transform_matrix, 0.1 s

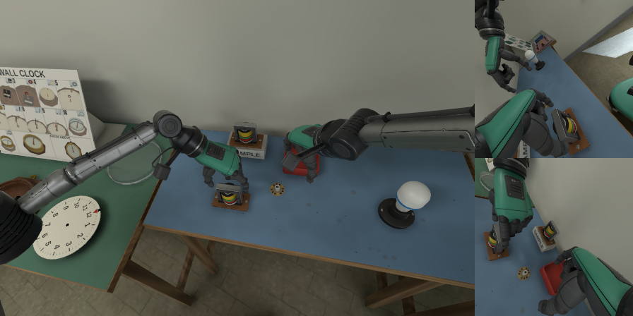R 486 -280 134, 1 -1 -100, 94 33 0, 53, tips 15 0 124, 15 93 125, 6 44 74, -10 40 66, -21 39 59. L 479 -103 84, -2 0 -100, 27 96 -1, 51, tips 15 -1 124, 15 -92 125, 6 -43 74, -10 -40 66, -21 -39 59. Base. Camera 152 -157 617, 61 3 -79, -8 -99 -10
right matrix: -0.329 0.944 0.008 0.486 0.944 0.329 -0.011 -0.280 -0.013 0.004 -1.000 0.134; gripper: 0.053; thumb: 0.015 0.000 0.124; index: 0.015 0.093 0.125; middle: 0.006 0.044 0.074; ring: -0.010 0.040 0.066; little: -0.021 0.039 0.059
left matrix: -0.963 0.270 -0.017 0.479 0.270 0.963 -0.001 -0.103 0.016 -0.005 -1.000 0.084; gripper: 0.051; thumb: 0.015 -0.001 0.124; index: 0.015 -0.092 0.125; middle: 0.006 -0.043 0.074; ring: -0.010 -0.040 0.066; little: -0.021 -0.039 0.059
base: 0.000 0.000 0.000

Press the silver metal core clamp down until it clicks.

right matrix: -0.329 0.944 0.008 0.486 0.944 0.329 -0.011 -0.280 -0.013 0.004 -1.000 0.133; thumb: 0.015 0.001 0.124; middle: 0.006 0.044 0.075
left matrix: -0.963 0.271 -0.018 0.480 0.271 0.963 0.000 -0.103 0.017 -0.005 -1.000 0.093; little: -0.021 -0.039 0.060
